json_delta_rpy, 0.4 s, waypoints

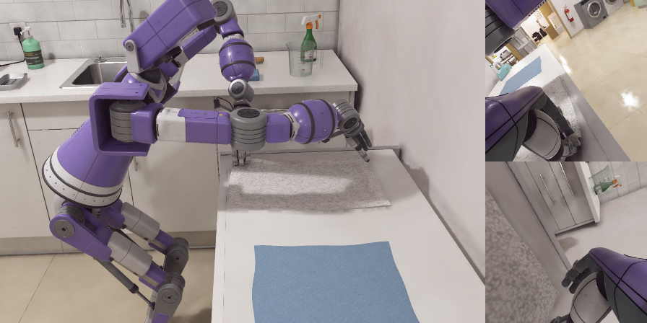R 752 -25 39, 53 -1 -85, 3 100 1, 48, tips 15 15 125, 21 79 126, 4 76 126, -13 77 122. L 359 -25 27, -1 -8 -100, 3 100 -8, 2, tips 14 -35 125, 21 -53 125, 4 -51 126, -13 -48 121. Camera 375 -1399 712, 0 89 -45, 100 -2 -3

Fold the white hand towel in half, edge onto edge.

{"right": {"position": {"x": -1.0, "y": -4.1, "z": -0.7}, "rotation": {"roll": 0.1, "pitch": -0.1, "yaw": -0.3}, "grip": 0.55, "thumb": {"thumb_x": -0.2, "thumb_y": -2.1, "thumb_z": 0.0}, "index": {"index_x": 0.0, "index_y": 1.9, "index_z": 0.0}, "middle": {"middle_x": -0.2, "middle_y": 4.3, "middle_z": 0.0}, "ring": {"ring_x": 0.2, "ring_y": 3.9, "ring_z": -0.9}}, "left": {"position": {"x": -0.1, "y": 0.0, "z": -0.1}, "grip": 0.00, "thumb": {"thumb_x": 3.0, "thumb_y": -18.3, "thumb_z": -6.4}, "index": {"index_x": -0.5, "index_y": 8.5, "index_z": -3.2}, "middle": {"middle_x": 1.0, "middle_y": 5.2, "middle_z": -2.5}, "ring": {"ring_x": 0.3, "ring_y": 0.7, "ring_z": 0.4}}}
